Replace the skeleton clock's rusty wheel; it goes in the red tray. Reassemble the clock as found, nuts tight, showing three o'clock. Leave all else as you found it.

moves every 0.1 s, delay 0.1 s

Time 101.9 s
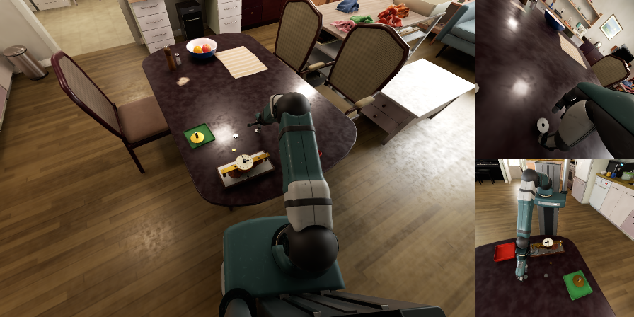C556 R532705441500600503498497600032t515515625i516580626m506544580e538589351

Rt500476497i506518498m500557538
Rt500486497i505513497m502547517
Rm502526502
Ri502504499
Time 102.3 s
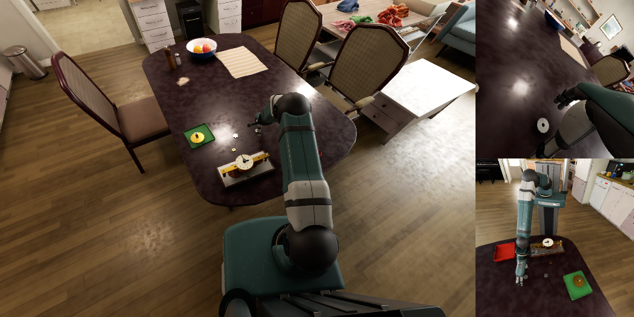C556 R532705441500600503498497600096t515489623i522603625m506600626e538589351

hold
Rt500499500
hold
R499497498t500517502i500485502m500490500
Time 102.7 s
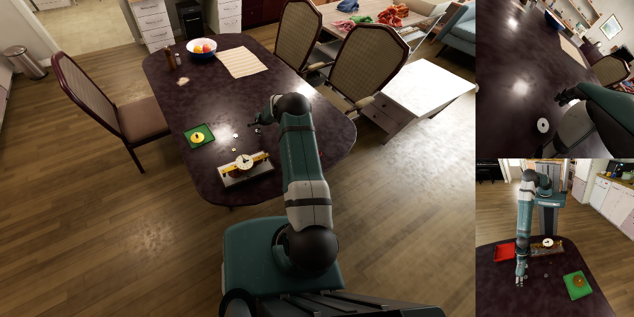C556 R532705441500600503498497600096t515488623i524606624m506606625e538589351

R498491494500499500500t500517501i500484501m500488500
R496484488i500487501m500488500
R493480479499498500500t500509500i500490500m500488500
R490478471499498500500t500513500i500489500m500488500
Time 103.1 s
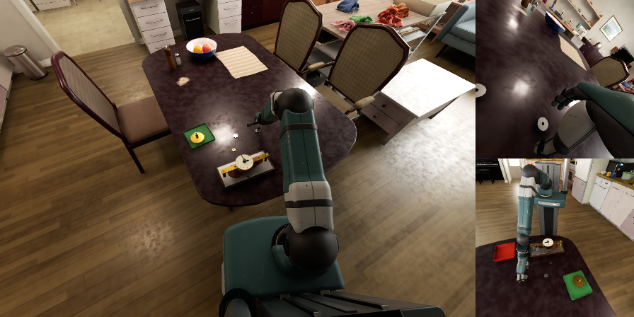C556 R531700437500600503497497600072t515504624i524590626m506593625e538584349

R488477463499497500500t500513500m500488500
R486477457499497500500t500511500i500489500m500488500
R485477454499497500500t500509500i500488500m500488500
R484478453498496500500t500509500i500487500m500488500
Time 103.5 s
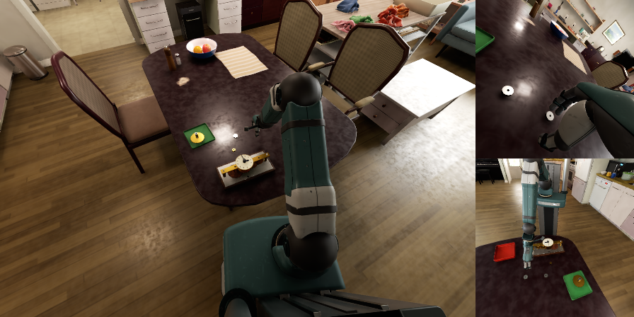C556 R525691420500600502493498600044t515518624i524576626m506578626e535569342

R484480453498496500500t500509500i500493500m500489500
R484482452498496500500t500503500i500495500m500495500
R483482451499495500500t500504500m500496500
R483484452499495500500t500503499i500497499m500498499
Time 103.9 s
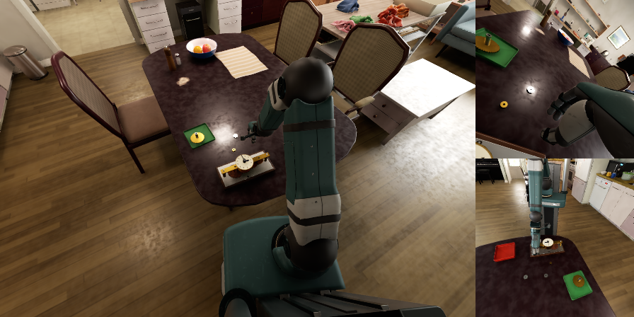C556 R519682400500600501487499599025t515526625i524566626m506566626e532554330

R484487453498495500500t500502500i500499500m500499500
R484490456498494500500
R486494461499494500500i500501500
R489500469499496500500
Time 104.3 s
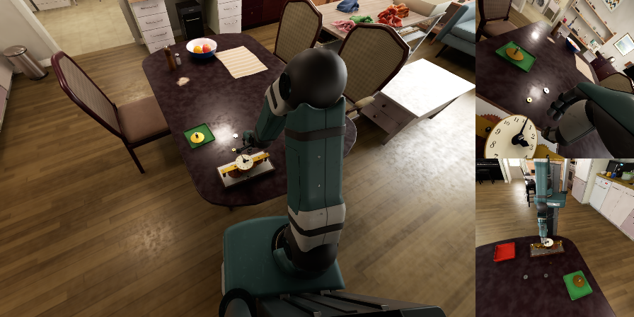C556 R512677381500600500479500598022t515528624i524565626m506565625e530545319

R491506478499497500500
R494508487499498500500
hold
hold
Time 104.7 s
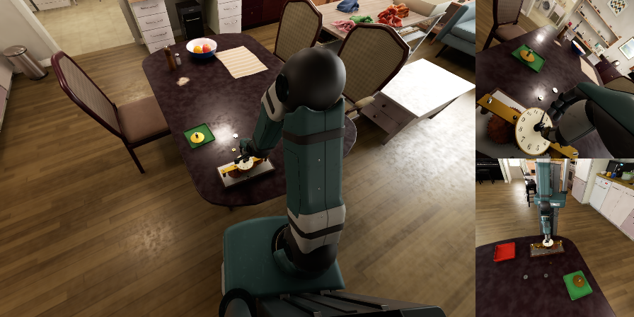C556 R509679372500600499475501597022t515528625i524565625m506565626e528543316

hold
R500508500
R500515499
R500517500
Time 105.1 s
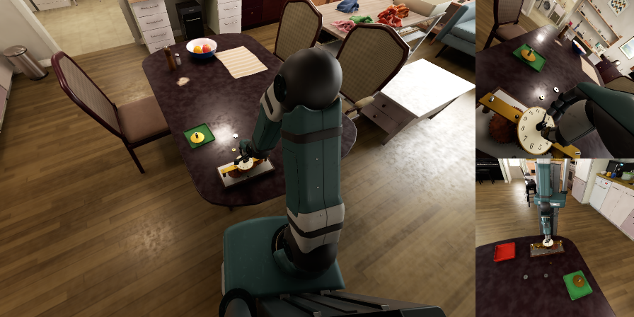C556 R509681372500600499475501597022t515528625i524565625m506565626e527544318

R499513500
R500507500
hold
R500500500
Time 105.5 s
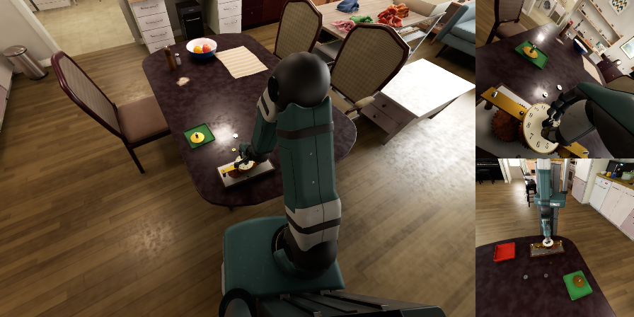C556 R509686372500600499475501597022t515528625i524565625m506565626e526548322

hold
hold
hold
Rt500506500i500495500m500495500
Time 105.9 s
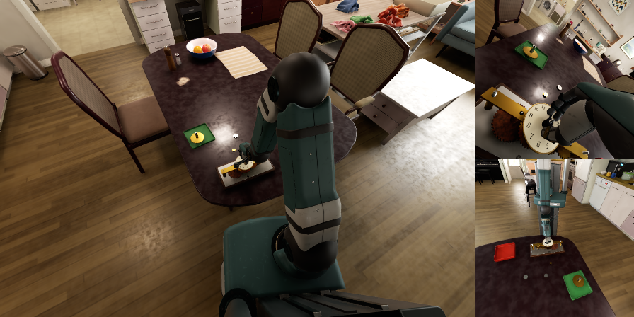C556 R509686372500600499475501597022t515528625i524565625m506565626e526548322

hold
Rt500506500i500495500m500494500
Rt500505500i500495500m500494500
Rt500505500i500495500m500494500
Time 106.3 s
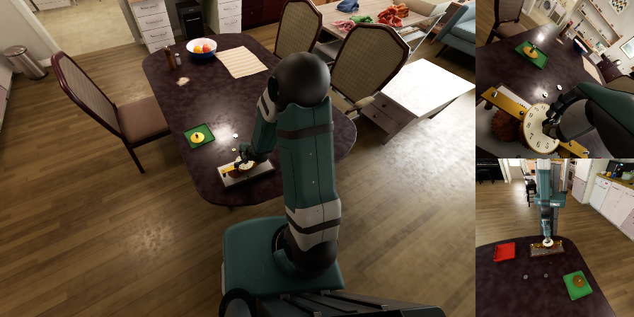C556 R509686372500600499475501597011t515534625i524560625m506560626e526548322

Rt500501500i500498500m500499500
Rt501508497i499497499m500497498
Rt502515494i499495497m500495496
Rt502519493i498492497m500492496
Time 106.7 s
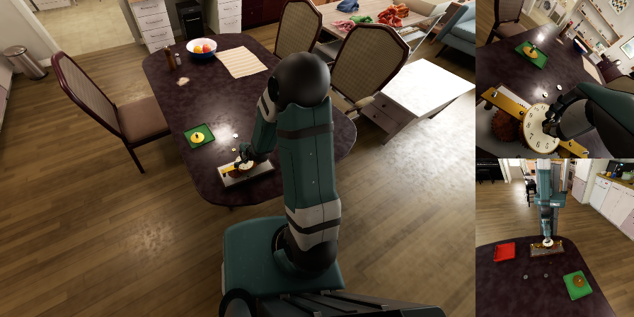C556 R509686372500600499475501597008t515535625i524558626m506557626e526548322

R500499500t502517494
R500497501i498492497
R500494501
R500492500
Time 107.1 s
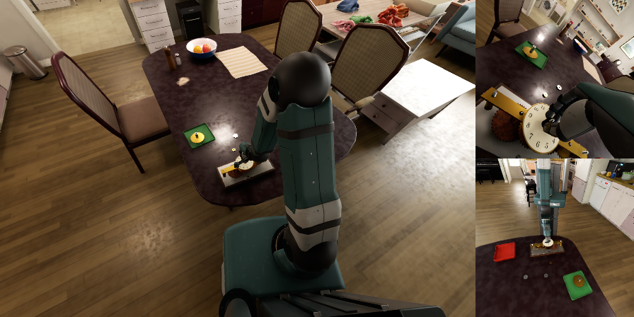C556 R509685372500600499475501597006t515536624i524558625m507557625e526548322

R500491500
R500490500
R500487500
R499485502
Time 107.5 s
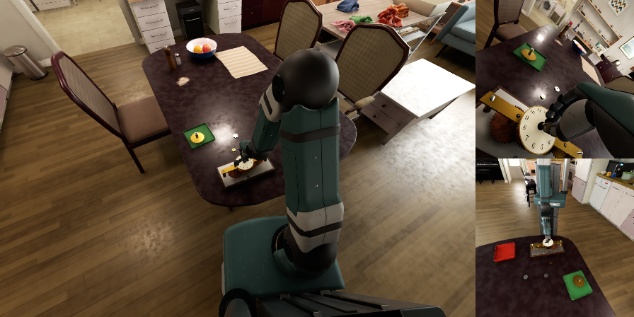C556 R509681372500600499475501597006t515536624i524558625m507557625e527545319

R493486508500499500500
R486491515500498500500
R480504522500497500500
R476517526500496500500
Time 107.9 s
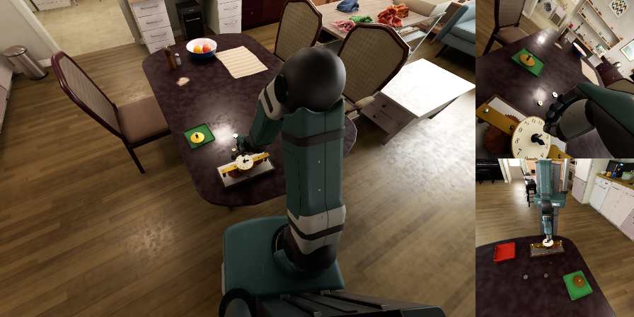C556 R505676377500600499473501596006t515536624i524558625m507557625e527543315

R474526528500496500500
R474530527500497500500
R476533525500497500500
R478535524500497500500
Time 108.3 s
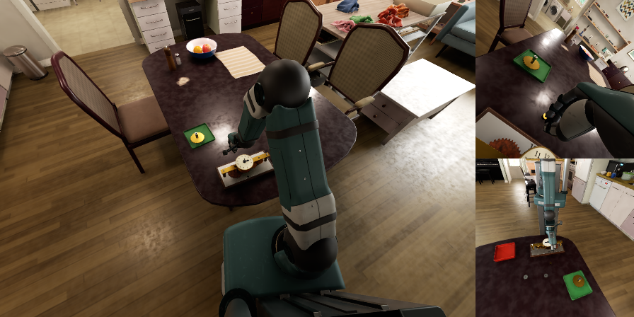C556 R495687389501600498467502595006t515536624i524558625m507557625e521553326

R480535521501498500500
R483533517501498501500
R487529513
R491525510
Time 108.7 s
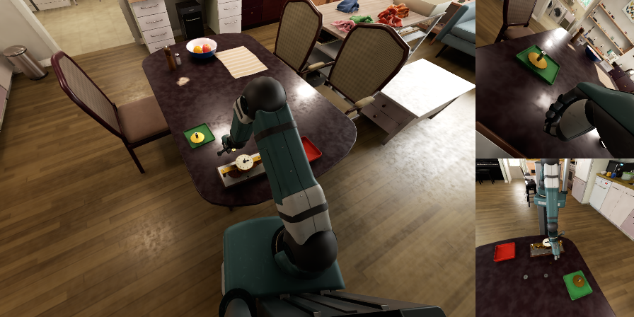C556 R487702397501600499464502593006t515536624i524558625m507557625e514568336

R494521506501499500500
R497516503
R499510501
R500505500
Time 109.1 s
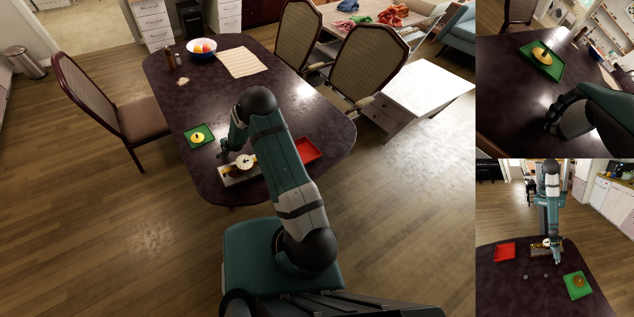C556 R485710400501600499463501593006t515536624i524558625m507557625e512577341

R500502500
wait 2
Rt501508497i499496498m500496498
Rt500501500i500499500m500499500
Rt500498500i500502500m500502500
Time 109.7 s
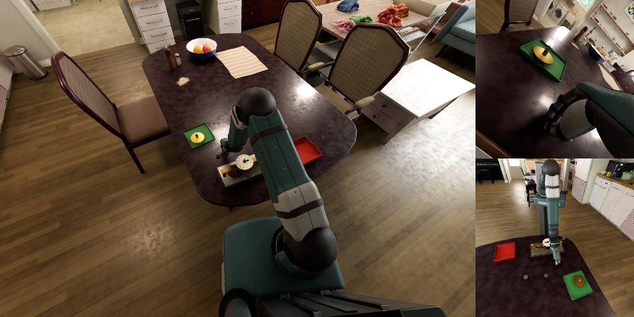C556 R485711400500600499463501593007t515536624i524558625m507557625e512578341

Rt500496500i500504500m500505500
Rt500493500i500507500m500508500
Rt500493500i500507500m500508500
Rt500493500i500507500m500507500
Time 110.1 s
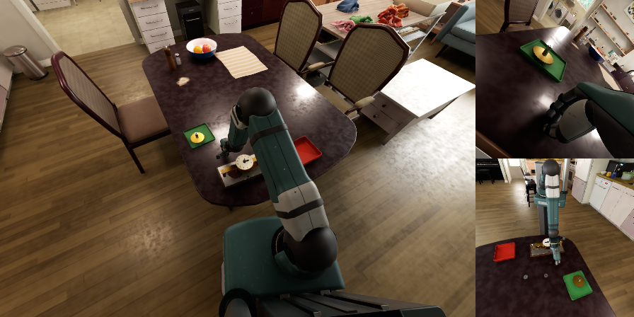C556 R485711400500600499463501593014t515533624i524562625m507561625e512578341

Rt500495500
R500496500
R500488500t500503500i500501500m499500500
R502479498t501511498i499496500m500495499
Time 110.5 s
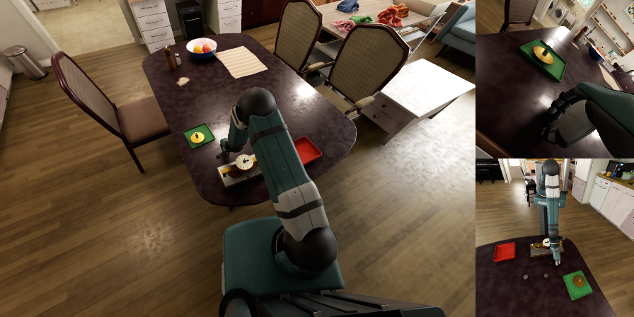C556 R485710400500600499463501593027t515526624i524568625m507568625e512577341

R505471494t501518496i499493499m500492498
R511465488500501500500t500499500i500501500m501500500
R517462482499502500500t500501500i500499500m500499500
R522461476499503500500t499490503i501501501m500502502
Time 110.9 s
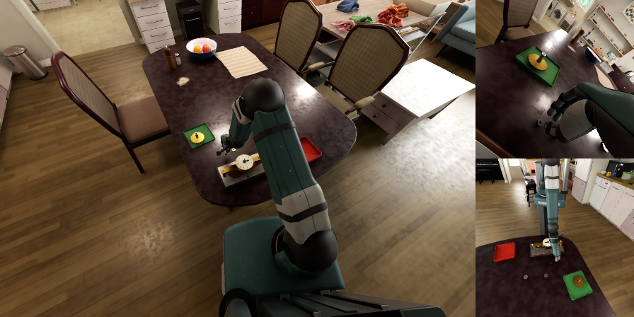C556 R487699397501600500464501593010t516538622i523564624m507563624e514567336

R526462472500503500500
R528466470500504500500t500495501
R528470470499504500500t500498500
R528477471499504500500
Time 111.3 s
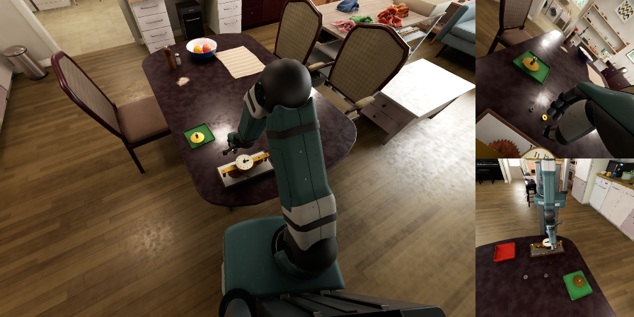C556 R497683386500600500469500595021t515529625i524565625m507565626e522551324

R526485473499504499500
R521496479499503499500
R513507487
R507511493500501500500
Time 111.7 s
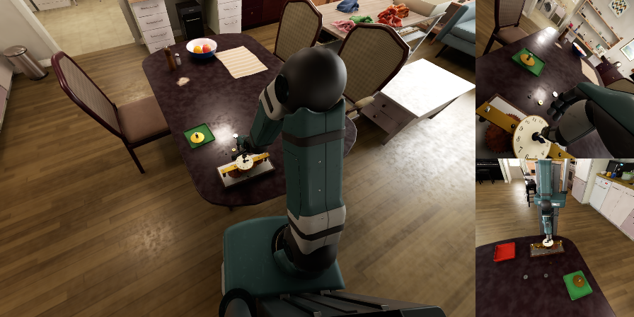C556 R507676374500600499474501596021t515529624i524565625m507565626e527542315

R503507498
hold
hold
R501510500
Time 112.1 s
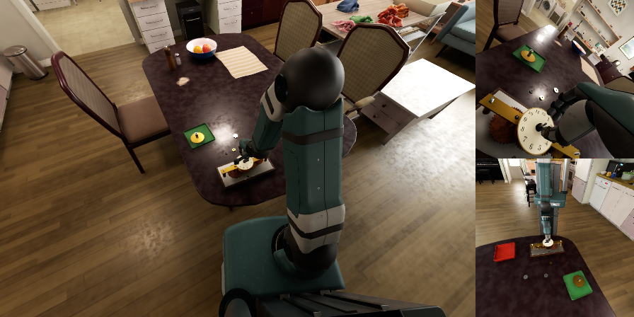C556 R509679372500600499475501597021t515529624i524565625m507565626e527543317

R501520500
R500522500
R500518500
R500510500500500500500
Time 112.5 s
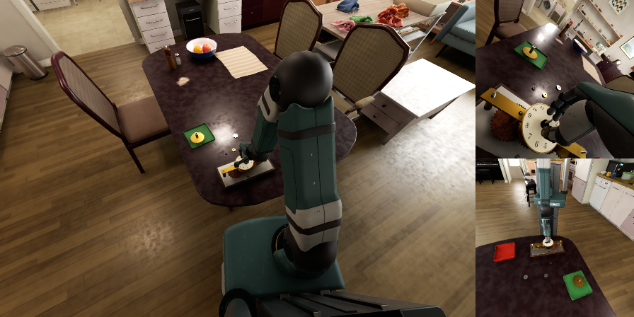C556 R509686372500600499475501597021t515529624i524565625m507565626e526548322

hold
Rm500501500
hold
Rt500505500i500495500m500495500
hold
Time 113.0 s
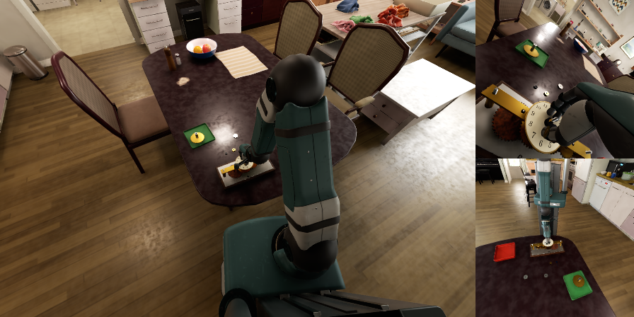C556 R509688372500600499475501597021t515529624i524565625m507564625e525550324

Rt500505500i500495500m500495500
Rt500505500i500495500m500495500
Ri500495500m500495500
Rt500500499i500494500m500494500
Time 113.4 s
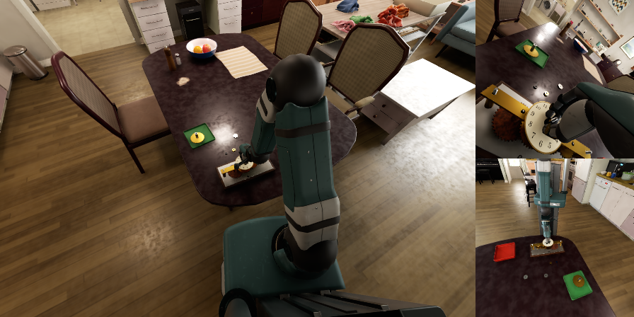C556 R509688372500600499475501597010t515534625i524559626m507558626e525550324

Rt500505498i499498499m500498499
Rt501512496i499496498m499497497
Rt502519494i498494497m499495496
Ri498493497m499493496
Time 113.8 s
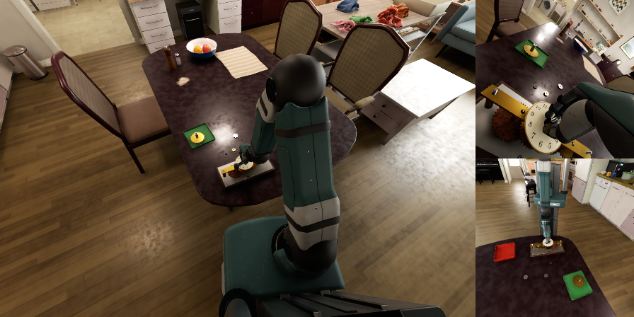C556 R509688372500600499475501597007t515535624i524557625m506556625e526550324

Ri498492497
R500499500
R500497500
R500495500
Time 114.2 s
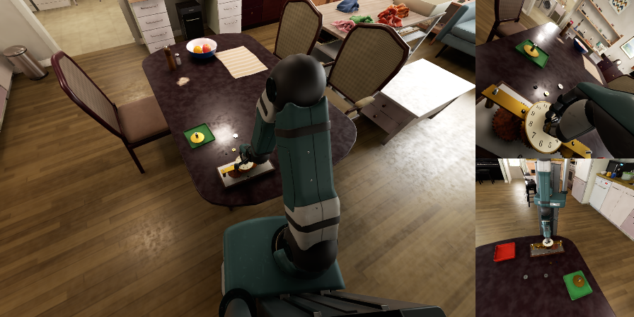C556 R509688372500600499475501597006t515536624i524557625m506556625e526550324

R500493500
R500491500
R500490500
R500486500
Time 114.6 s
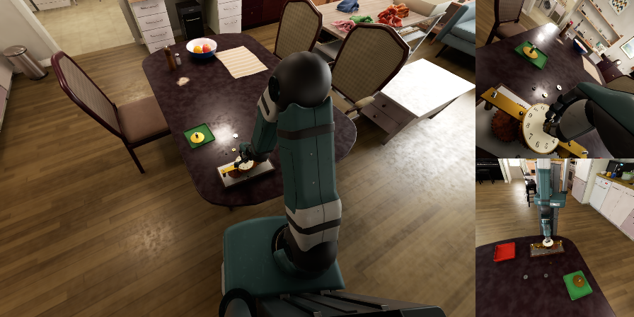C556 R509684372500600499475501597006t515536624i524558625m506556625e526548322

R500483501
R500479506
R499481514500501500500
R498495526
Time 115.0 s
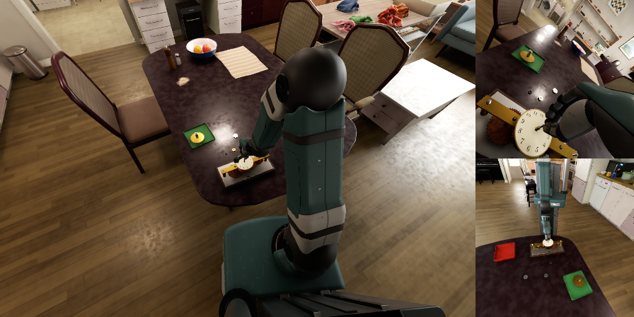C556 R509677374500600499475501597006t515536624i524558625m506556625e528543316

R497513536500502500500t500515495m500493497
R497525541
R497531541500502500500
R498534539
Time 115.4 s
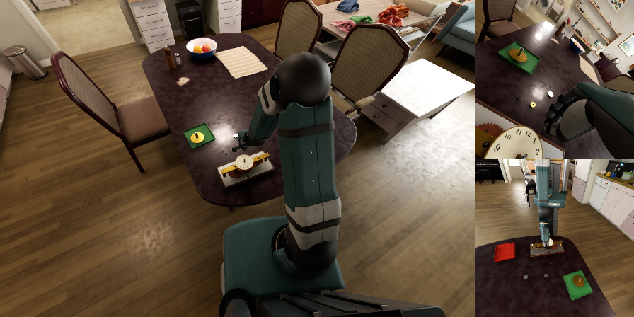C556 R508683389500600499477501597006t515536624i524558625m506557625e527549323

R498536537
R498536533501501500500
R499535528
R499531523501501500500
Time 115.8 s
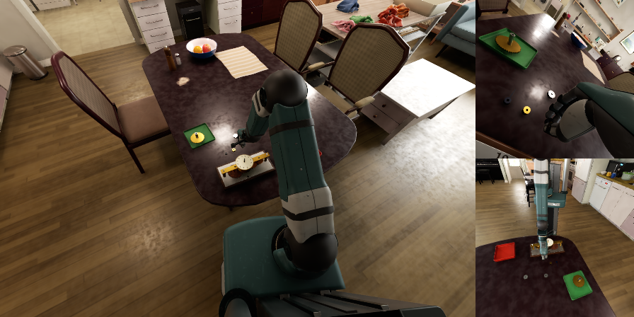C556 R507698404500600498479502598006t515536624i524558625m506557625e525564337

R499527518
R499522512
R500517507
R501510503
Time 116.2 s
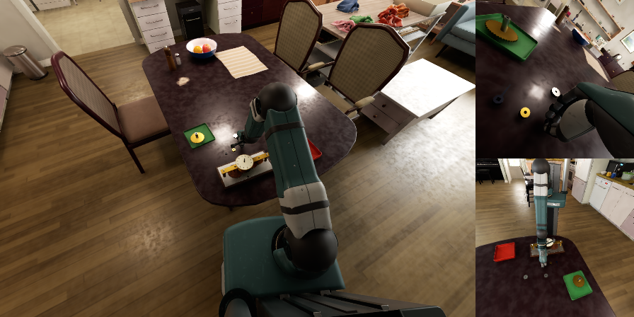C556 R506709411501600499479502598006t515536624i524558625m506557625e524577344

R501505500
R500502500
hold
hold
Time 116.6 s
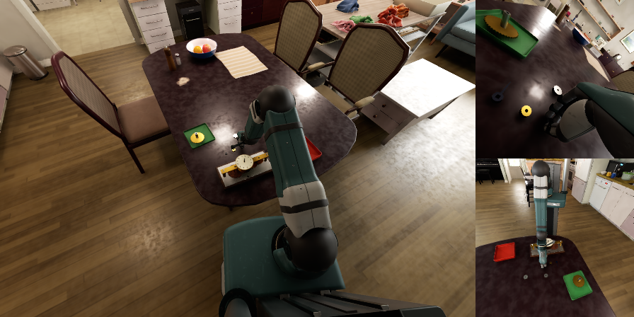C556 R507711412501600499479501598006t515536624i524557625m506557625e524580346

Rt501512496i499494498m500495498
Rt500504499i500498499m500498499
Rt500499500i500501500m500501500
Rt500497500i500503500m500503500
Rt500495500i500505500m500505500
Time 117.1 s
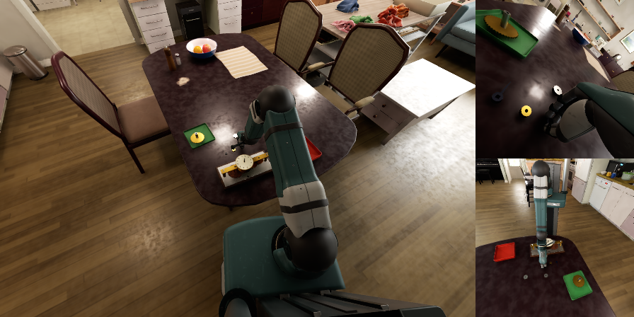C556 R507711412501600499479501598008t515535624i524558625m506557625e524580346

Rt500483500i500518500m500519500
Rt501471500i500527500m500529500
Rt501459498i500543497m500536500
Rt501470499i499549491m500537499
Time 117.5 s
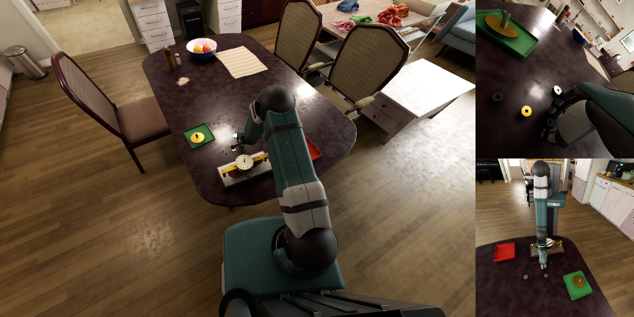C556 R507711412500600499479501598040t515519625i524574625m506575625e524580346

Rt500481498i498528494m500534496
Rt500494499i499503500m499525495
Ri500489505m500505499
R500499500i501493503m500491502
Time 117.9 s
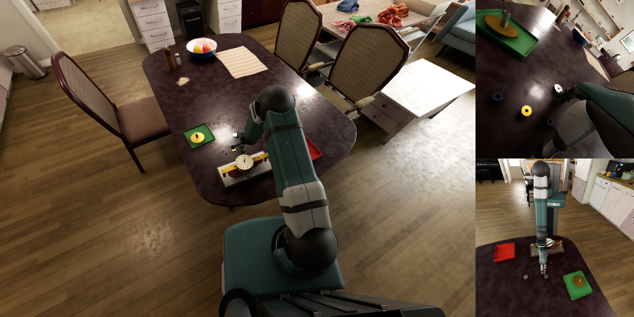C556 R507711412501600499479501598096t515488623i523613621m506617622e524580346

R500492500m500488503
R500484500m500492502
R500475498
R500469496
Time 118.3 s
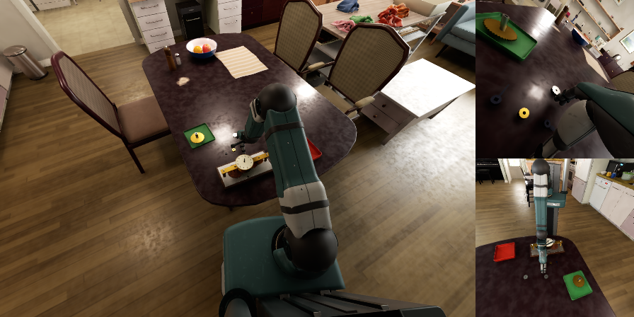C556 R507708412500600499479501598096t515488623i524606624m506608625e524577344

R501462493
R501457487500500500500
R501457478
R502460470500499500500
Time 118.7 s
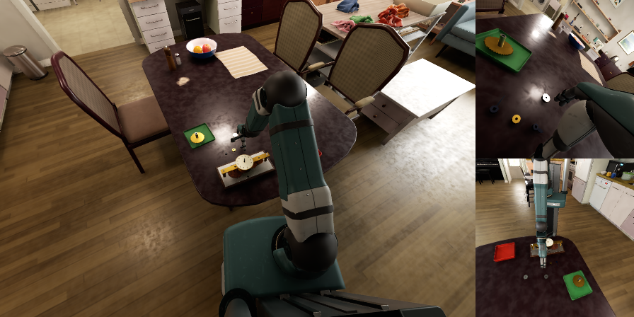C556 R507692408500600499479501598096t515488623i524606624m506607625e526564337

R503467463501499500500
R503474457501498500500
R503483455
R503491456500498500500
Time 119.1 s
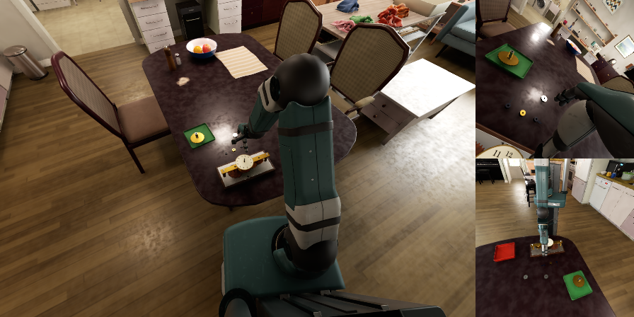C556 R508677393500600501478499597096t515488623i524606624m506607625e528548323

R502499461
R502504467500499500500
R501509476500499500500
R500511485500499500500
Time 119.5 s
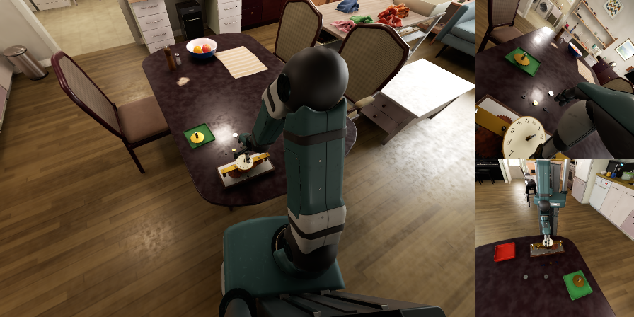C556 R509676376500600502476498597096t515488623i524606624m506607625e528542315

R500509493
hold
hold
hold
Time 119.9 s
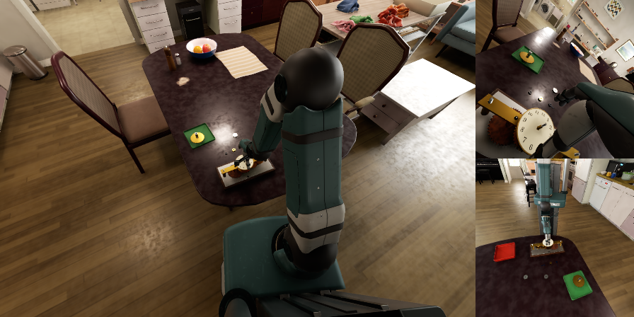C556 R509679372499600502475498597096t515488623i524606624m506607625e527544317

R500509500
R500517500
R500520501
R500519500
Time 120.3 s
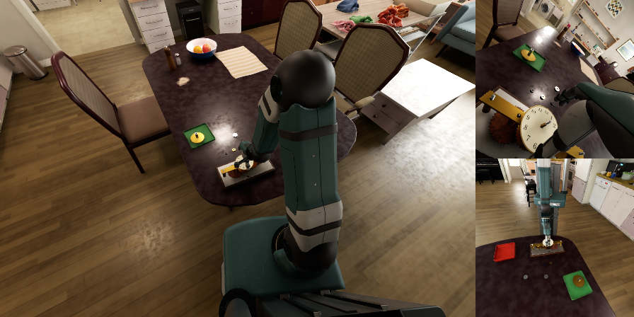C556 R509684372500600502475498597096t515488623i524606624m506607625e527546320

R500517499
R500514500
R500508500
hold
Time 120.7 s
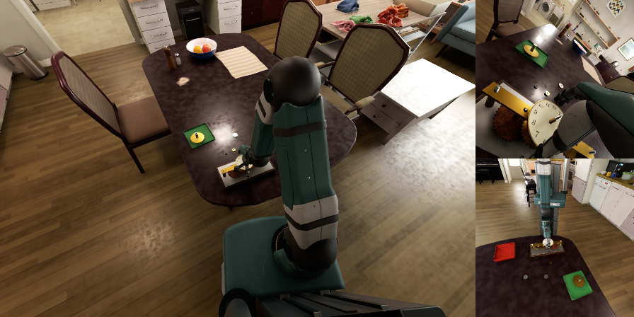C556 R509691372500600502475498597096t515488623i524606624m506607625e525552326

hold
R500500500t500510501i500494501m500494500
Rt500516501i500488501m500488500
Rt500515501i500486501m500488500
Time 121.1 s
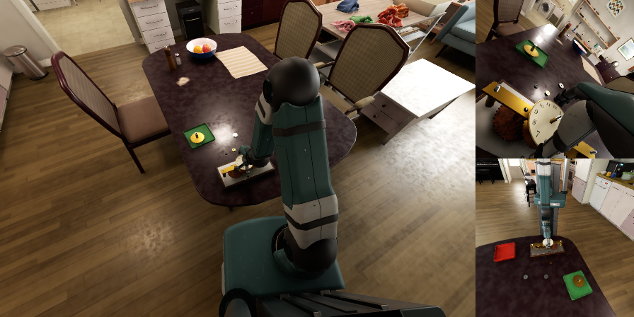C556 R509691372499600502475498597095t515493624i523602625m506603625e525552327

Rt499500500i500489500m500488500
Rt500511501i500496501m500497500
Rt501524501i499493502m500494500
R501498499t502536499i499488502m500490500
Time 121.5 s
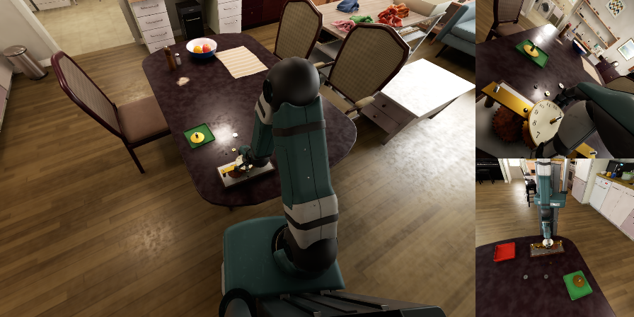C556 R509691372499600502475498597084t515497624i524596625m506596625e525552327

R500492500t501532499i499486502m500487500
R500485501t501532498i499483501m500485499
R500478501
R500475501i498483501
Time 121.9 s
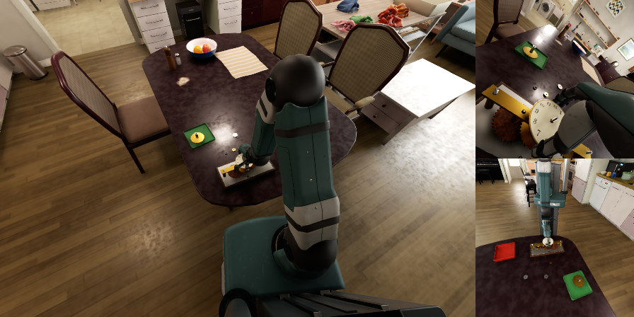C556 R509687372500600502475498597082t516500625i525597626m506597625e525550324

R501474502
R504475505500501500500
R512482514501504500500
R520491524500506500500
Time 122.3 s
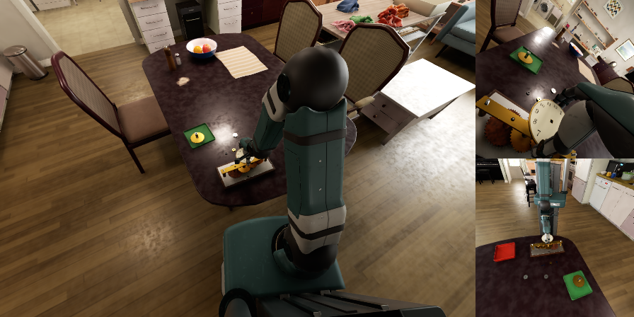C556 R510676374500600502476498597082t516500625i524596625m506597625e528543316

R526501532500508500500
R530508536500509500500
R533512537500509500500
R533514536500508500500
